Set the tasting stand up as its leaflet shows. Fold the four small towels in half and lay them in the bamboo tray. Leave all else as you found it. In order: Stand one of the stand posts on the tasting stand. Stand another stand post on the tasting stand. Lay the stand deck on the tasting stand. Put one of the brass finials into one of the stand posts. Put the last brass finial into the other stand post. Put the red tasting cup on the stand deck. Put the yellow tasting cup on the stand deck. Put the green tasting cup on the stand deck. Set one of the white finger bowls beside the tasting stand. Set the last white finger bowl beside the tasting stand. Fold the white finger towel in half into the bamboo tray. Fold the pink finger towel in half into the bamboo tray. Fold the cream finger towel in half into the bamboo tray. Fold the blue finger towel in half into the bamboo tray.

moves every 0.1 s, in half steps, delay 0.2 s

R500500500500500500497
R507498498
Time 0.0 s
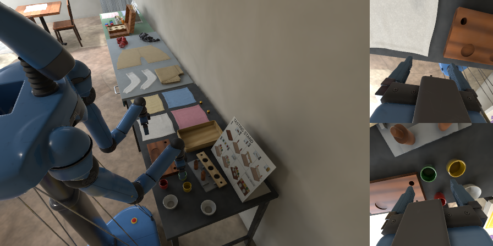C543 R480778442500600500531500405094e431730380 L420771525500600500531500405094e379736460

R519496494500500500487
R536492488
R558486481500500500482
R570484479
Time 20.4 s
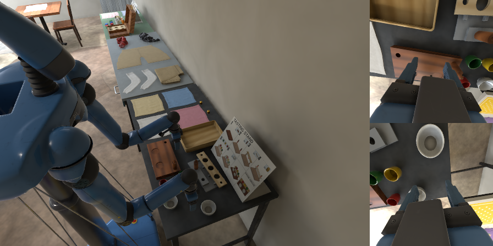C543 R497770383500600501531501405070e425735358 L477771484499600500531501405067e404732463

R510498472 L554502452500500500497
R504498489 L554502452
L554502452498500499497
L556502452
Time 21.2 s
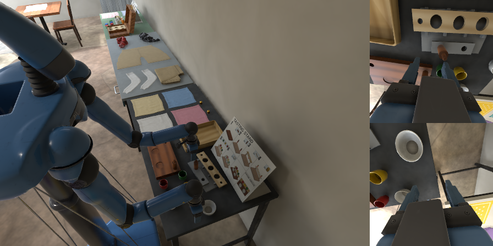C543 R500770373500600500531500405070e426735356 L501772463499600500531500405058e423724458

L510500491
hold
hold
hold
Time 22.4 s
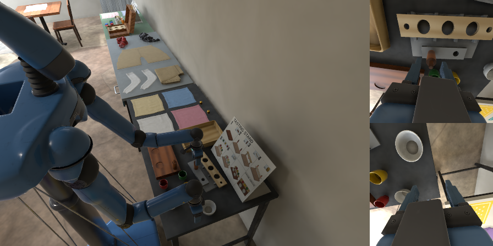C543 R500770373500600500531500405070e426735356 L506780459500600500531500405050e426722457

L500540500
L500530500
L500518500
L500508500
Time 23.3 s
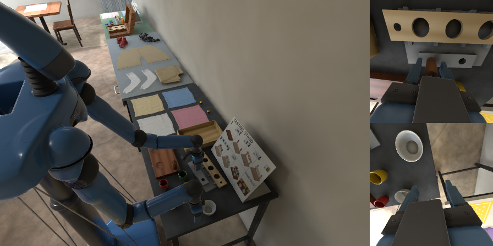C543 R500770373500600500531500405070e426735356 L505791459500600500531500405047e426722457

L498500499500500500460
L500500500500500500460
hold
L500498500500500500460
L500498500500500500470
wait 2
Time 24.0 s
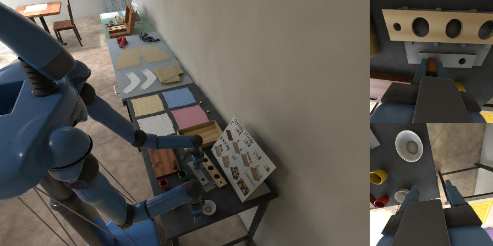C543 R500770373500600500531500405070e426735356 L506791459500600500531500405027e426722457

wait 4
L500494500
L500488500
L498482499
L498474499
L500466500
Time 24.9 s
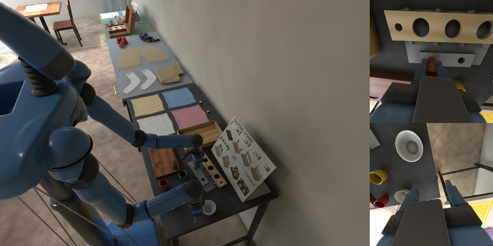C543 R500770373500600500531500405070e426735356 L506789459500600500531500405027e426722457

L499462502
L494458504
L488456510
L475468527
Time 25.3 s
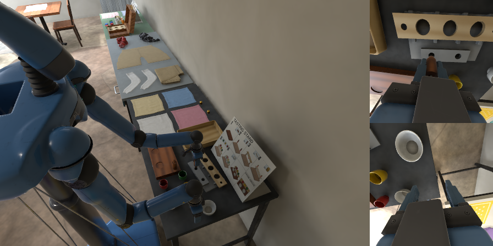C543 R500770373500600500531500405070e426735356 L505780459500600500531500405027e425722457

L461482543
L448494555
L443498562
L441500563
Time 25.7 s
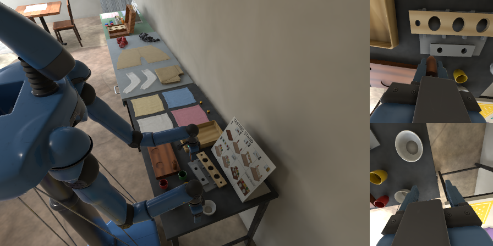C543 R500770373500600500531500405070e426735356 L497775468500600500531500405027e418726460

L441500562
L441500562
L441500562
L441500562
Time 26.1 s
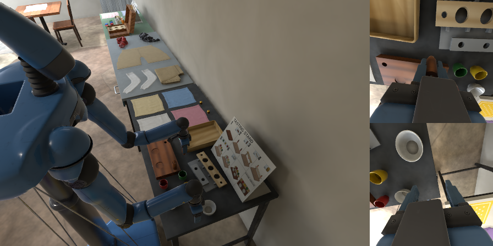C543 R500770373500600500531500405070e426735356 L484775482500600500531500405027e407731463

L442500564
L442500564
L441500563
L441500562
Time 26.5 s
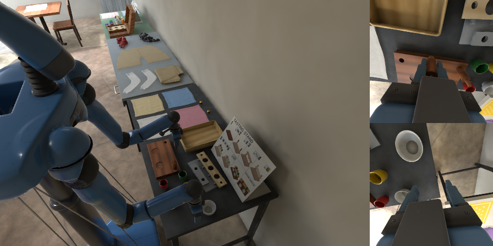C543 R500770373500600500531500405070e426735356 L471775497500600500531500405027e399733465

L442500560
L447502557
L454508549
L469516531
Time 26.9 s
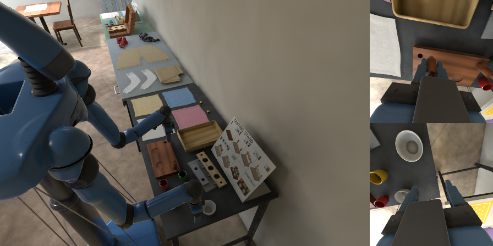C543 R500770373500600500531500405070e426735356 L458776510500600500531500405027e393734467

L486520516
L495518507
L499512502
hold
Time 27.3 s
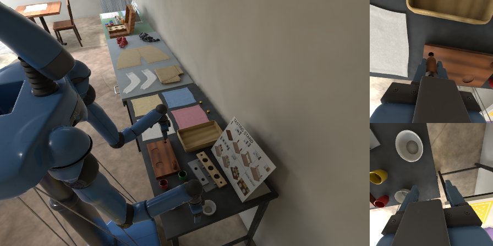C543 R500770373500600500531500405070e426735356 L453780515500600500531500405027e391735467

hold
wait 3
L499504497
L499508497
L498514499
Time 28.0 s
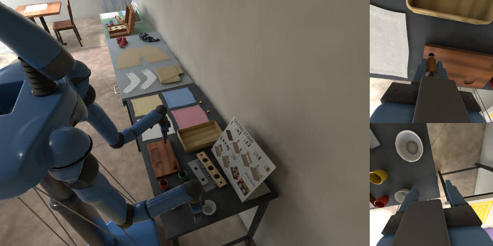C543 R500770373500600500531500405070e426735356 L453780515500600500531500405027e391735467

L498518499
L498518499
L500516500
L500514500
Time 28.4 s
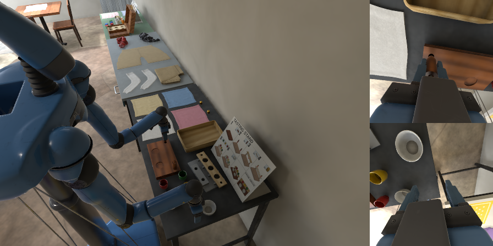C543 R500770373500600500531500405070e426735356 L453784515500600500531500405027e390735466

L500514500
L500514500
L500514500
L500512500
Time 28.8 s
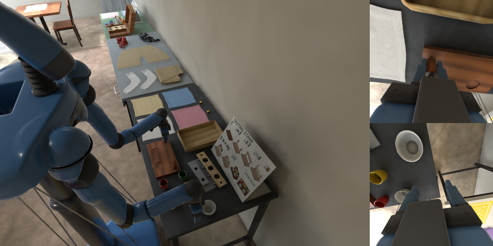C543 R500770373500600500531500405070e426735356 L453788515500600500531500405027e390735466

L498510499
L498510499
L500510500
hold
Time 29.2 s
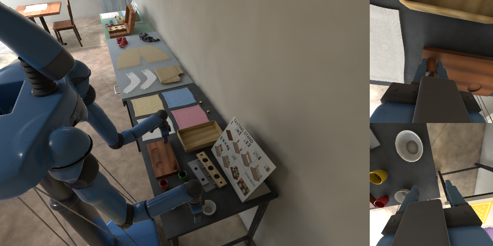C543 R500770373500600500531500405070e426735356 L453790515500600500531500405027e390735466

L500512500
hold
hold
hold
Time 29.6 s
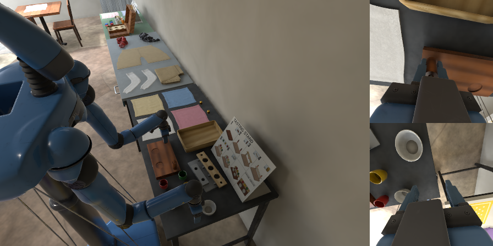C543 R500770373500600500531500405070e426735356 L453790515500600500531500405027e390735466

L500510500
L500508500500500500510
L500504500500500500507
L500502500500500500529
hold
L500498500
hold
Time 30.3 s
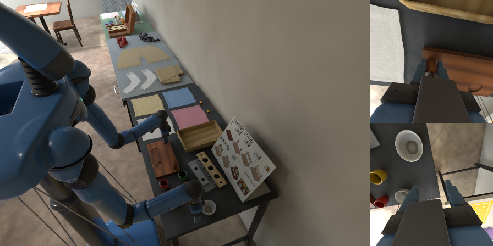C543 R500770373500600500531500405070e426735356 L453790515500600500531500405034e390735466

hold
hold
L500500500
hold
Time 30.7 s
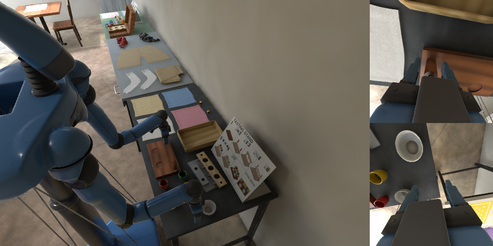C543 R500770373500600500531500405070e426735356 L453790515500600500531500405056e390735466

L500496500
L500486500
L500472500
L498456499
L500446500
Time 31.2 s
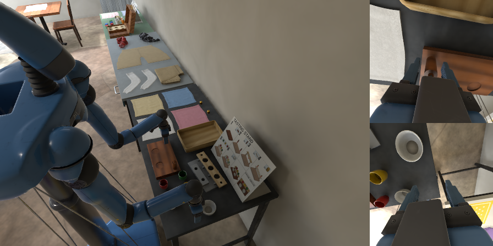C543 R500770373500600500531500405070e426735356 L453787515500600500531500405056e390735466

L500442500
L500446500
L500460500
L500474500
